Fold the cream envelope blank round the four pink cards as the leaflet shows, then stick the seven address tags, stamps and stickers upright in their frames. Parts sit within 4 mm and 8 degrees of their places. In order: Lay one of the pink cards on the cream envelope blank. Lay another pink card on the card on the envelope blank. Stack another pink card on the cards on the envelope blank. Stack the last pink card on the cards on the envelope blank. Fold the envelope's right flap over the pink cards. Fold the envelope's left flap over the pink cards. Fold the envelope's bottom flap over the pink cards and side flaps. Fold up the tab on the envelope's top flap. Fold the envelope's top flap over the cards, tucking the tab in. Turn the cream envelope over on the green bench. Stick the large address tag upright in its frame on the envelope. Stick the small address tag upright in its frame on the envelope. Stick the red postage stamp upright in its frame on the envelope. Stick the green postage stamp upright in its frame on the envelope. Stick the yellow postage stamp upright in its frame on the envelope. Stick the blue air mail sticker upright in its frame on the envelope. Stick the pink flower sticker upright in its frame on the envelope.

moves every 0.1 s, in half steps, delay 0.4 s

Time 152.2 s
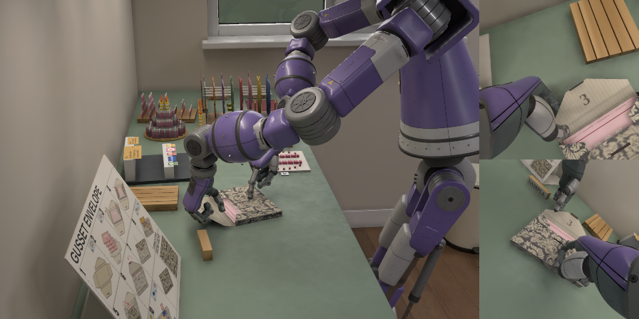C522 R517678630513599505410514460000t533578594i529610621m505540564r490538559e549582697 L481678592553578532575439525018t515476624i515431625m506456574r490460566e536599546

L532482515498500503500
L536488515496498505500
Ri500497502 L536496515498498506500i500503500
L536504515497500508500
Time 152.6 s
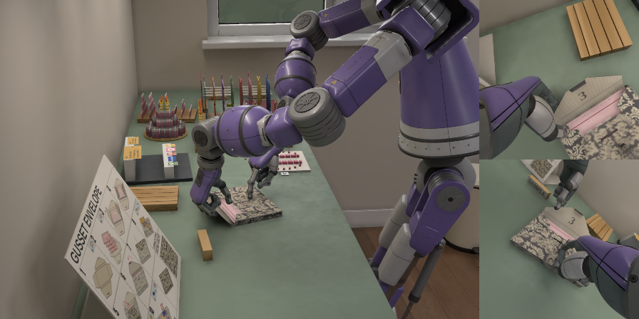C522 R517678630513599505410514460000t533578594i529610620m505540564r490538559e549582697 L486673594553579532575439526018t515476624i515430625m506456574r490460566e538598541

Ri500496502 L533510513495500509500
L527512514497498510500i500503500
L523514510497498508500
L515512507498500506500i501505500
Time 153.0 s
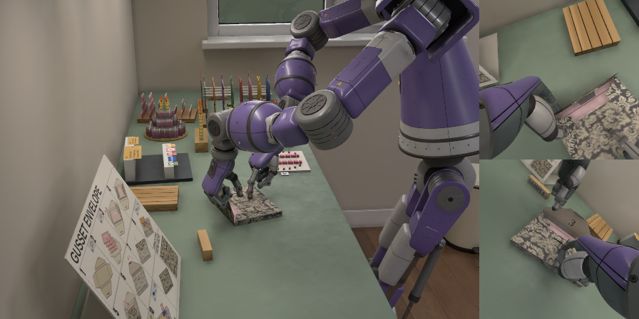C522 R517678630513599505410514460000t533578594i529610620m505540564r490538559e549582697 L492670597550581531577442527018t515476624i515429625m506456574r490460566e540598536

Li501504500
Ri499496502 L502504501
hold
hold
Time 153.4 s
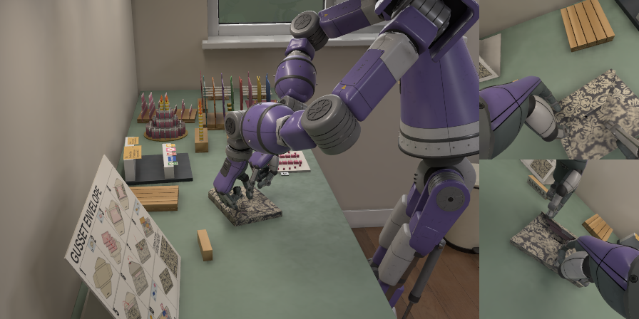C522 R517678630513599505410514460000t533578594i529610621m505540564r490538559e549582697 L498672599543585530580449530018t515476624i514429626m506456574r490460566e543600534

Li500500499
R505512504
R505510504 Li499499499
R505504504i500496501 Li499498500
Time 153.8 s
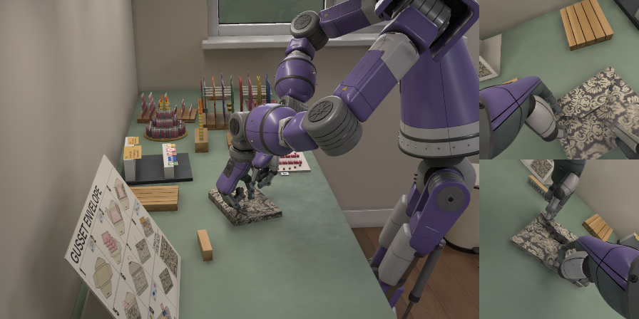C522 R517678630513599505410514460000t533578594i529610622m505540564r490538559e549582697 L500673600542586529582451530016t515476624i515433626m506457574r490460566e544600534

R508500503504500495500
R508492503502500497500 L498500499
R508486503501500498500e495486503 Li499497501
R503484502500500500500e496486505 Li499496501
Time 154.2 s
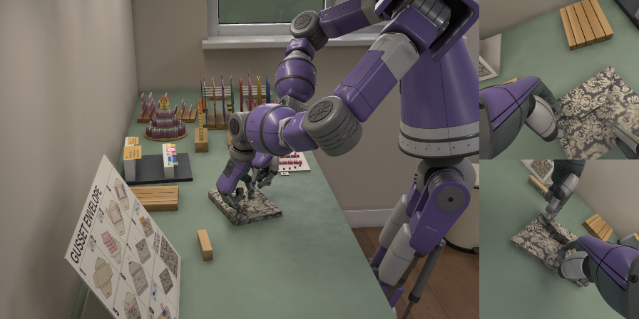C522 R518678630513599505410514460000t533578594i529610622m505540564r490538559e549582697 L500673600542586529582450530016t515476624i516433625m506456574r490460566e544600534

R503486502500500503500e499490504 L500502500498500499500
R502488501i500501500
R503494500i500502499 Li500497500
Ri500503499 L500504500
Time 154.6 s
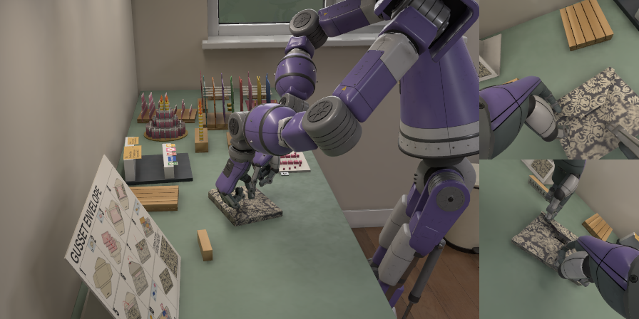C522 R519676631514599506410515460000t533578594i529607622m505540564r490538559e549580698 L499673600542586529582450530017t515476624i515433625m506456574r490460566e544600534

hold
Li500496501
hold
hold
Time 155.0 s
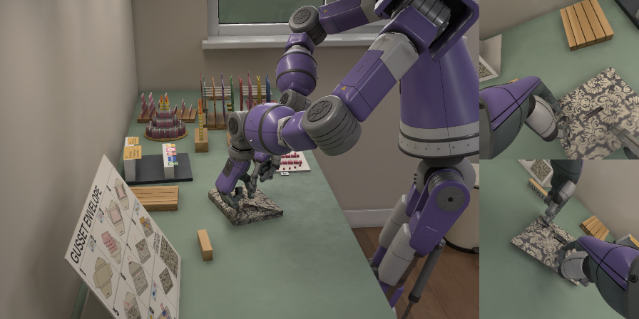C522 R519673631512599506409514460000t533578594i529607622m505540564r490538559e549578699 L499672600542586528581450530017t515476624i515432625m506456574r490460566e544600534

hold
hold
R502502501
hold
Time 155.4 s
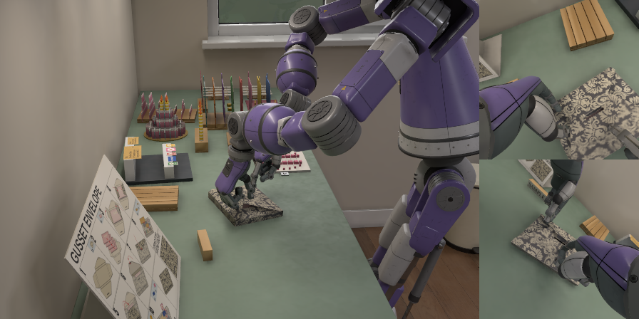C522 R519673631513599506410514460000t533578594i529609622m505540564r490538559e549578699 L499673600542586528581450530018t515476624i515431625m506456574r490460566e544600535

hold
Li499497500
hold
Li499497501
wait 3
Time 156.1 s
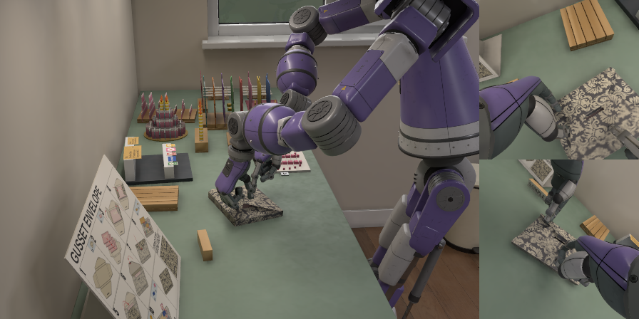C522 R519673631513599506410514460000t533578594i529609622m505540564r490538559e549579699 L499673600542586528581450530018t515476624i515431625m506456574r490460566e544600535

L503504500
L504506501499500502500
L504506501
L504506501499500502500
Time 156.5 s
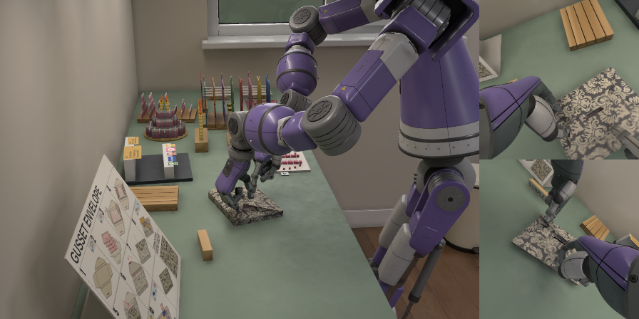C522 R519673631513599506410514460000t533578594i529609622m505540564r490538559e549579699 L499673600542586528581450530017t515476624i515431626m506456574r490460566e544600535

L504506501i499497500
L504508501499498502500
L504508501
L504508501499500502500
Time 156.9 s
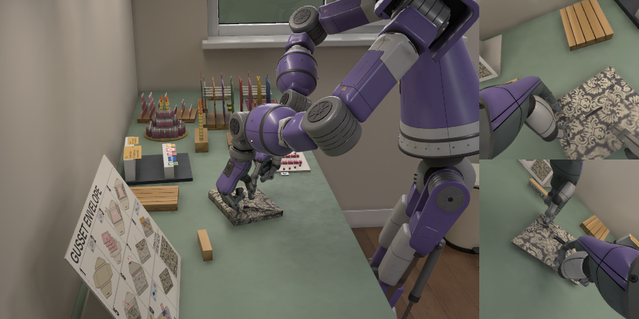C522 R519673631513599506410514460000t533578594i529609622m505540564r490538559e549579699 L499673600541587528582451530018t515476624i515430626m506456574r490460566e544600535

hold
L502506501499500502500i499499499
L503508500499500502500
L504508501499500502500
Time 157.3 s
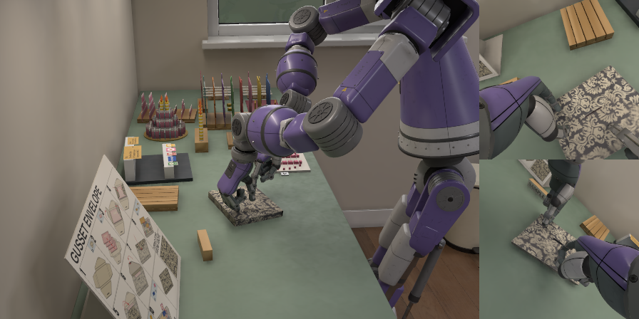C522 R519673631513599506410514460000t533578594i529609622m505540564r490538559e549579699 L500674600540587528582453531018t515476624i515429626m506456574r490460566e544601535

hold
L504506501500500500500
Li500499501
hold
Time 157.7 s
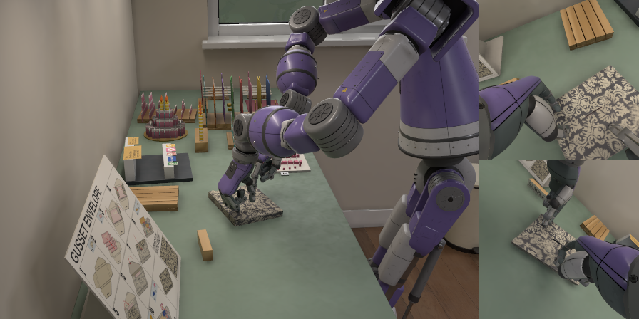C522 R519673631513599506410514460000t533578594i529609622m505540564r490538559e549579699 L500675600538588527583454531018t515476624i515430625m506456574r490460566e545601535

hold
Li500498501
hold
Li500498501
Lt500503500i500495501
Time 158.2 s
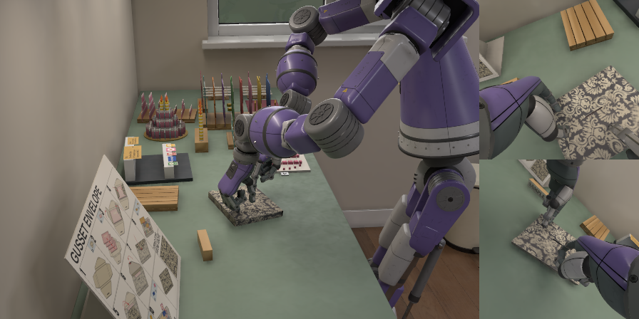C522 R519673631513599506410514460000t533578594i529609622m505540564r490538559e549579699 L500675600537589527584455531017t515476624i515431625m506456574r490460566e545601535

R503500502 L502500501t500508500i500488501
R509498505 L500494500t500509500i500484501
R522498504499500502500 L494484495500502500500t500507500i499483500
R533500503499500504500 L487476490500508503500i499485500e493480487
R547506488503500510500 L484480482503522505500i499495499
R555508472502500517500 L483492474505538509500i500504500
R559512457503498522500e516556480 L483502466507546513500i500507500
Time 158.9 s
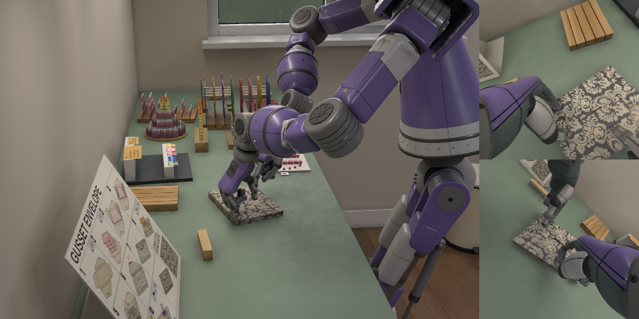C522 R521673632512599506410514460000t533578594i529609622m505540564r490538559e549579700 L500674600538589527584455531029t515483624i515423626m506456574r490460566e545601534

R561512451503498525500e514560465 L481504462508552516500
R558514452502498524500e516560460 L484508465508550516500i500503500
R552518457501500521500e520556458 L486512469506546515500
R533526470502500514500 L493524479505532509500
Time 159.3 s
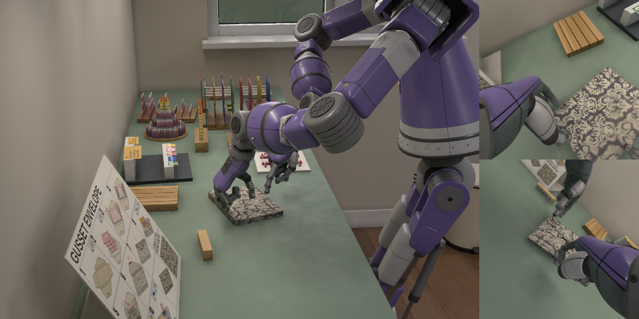C522 R530674629504600507409506460000t533578594i529609622m505540564r490538559e553584701 L497671596538590521590459513035t515486624i515416625m506456574r490460566e544597530

R515534484501500508500e522538479 L499536489503518505500
R499532492e522532492 L508536499
R488520493e515522497 L513524505
R483508492e505508497 L517510508
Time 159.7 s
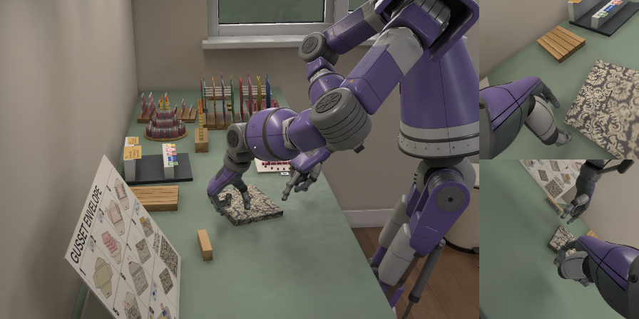C522 R541677619487599508409492459000t533578594i529609622m505540564r490538559e557597694 L493673588534593513593469479033t515486624i515420626m506456574r490460566e546593524

R485504493 L517504508
R487500495 L513500505
R490500497 L510500503
L506500502
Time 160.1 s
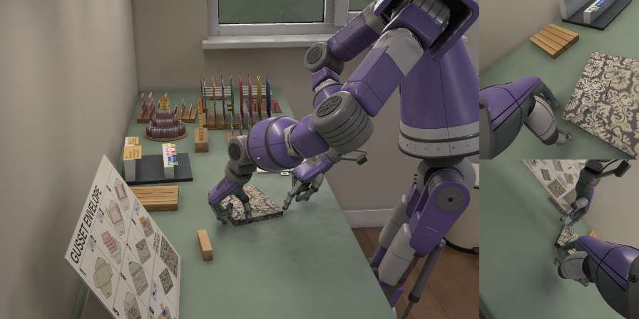C522 R540683617485598508409489459000t533578594i529609622m505540564r490538559e560603691 L495679588533593513592471474033t515486624i515420626m506456574r490460566e547595525

hold
hold
Ri500501499 Li501501500
Li501502500
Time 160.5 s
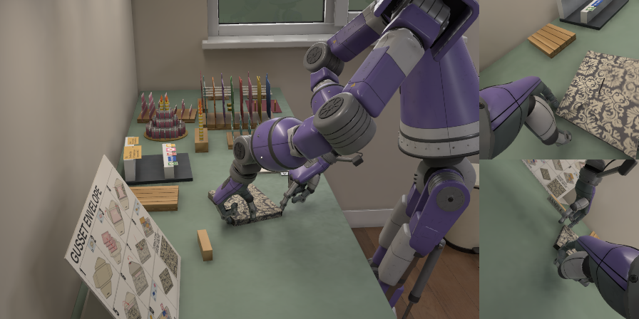C522 R538683616485599508409490459000t533578594i529609622m505540564r490538559e560603690 L498679589533594513592471475033t515486624i515420626m506456574r490460566e548596524

Ri500502499 L502498501
Ri501502500
hold
Ri501503499
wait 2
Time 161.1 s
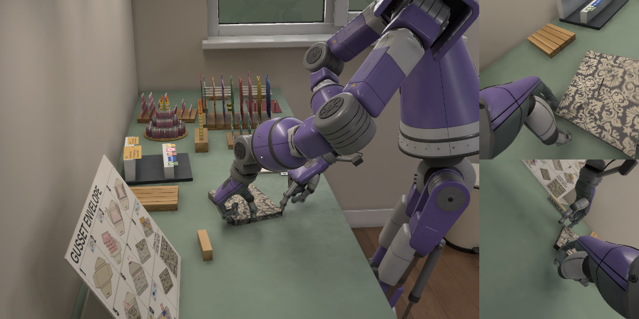C522 R538683616485599508409490459000t533578594i528608621m505540564r490538559e560603690 L498679589533594513592471475033t515486624i515420626m506456574r490460566e549596524

R498500499 Li500503499
Ri500503499 L502500501
hold
R498498499 L504500501i501504500
R497488498i500504499 L504488501
R498474496 L504474498
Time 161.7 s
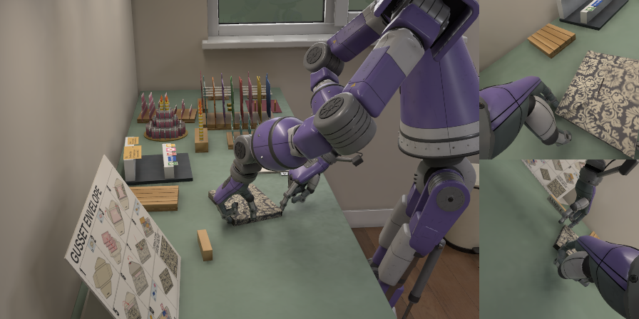C522 R538683616485599508409489459000t533578594i529609622m505540564r490538559e560603690 L498679589533594513592471475033t515486624i515420625m506456574r490460566e549596524

R499460494i501505498 L504458495i502505500
R503450492 L505450494
R504444488498500499500 L506444489497502498500i502506500
R505440484495500496500 L508440486495502496500
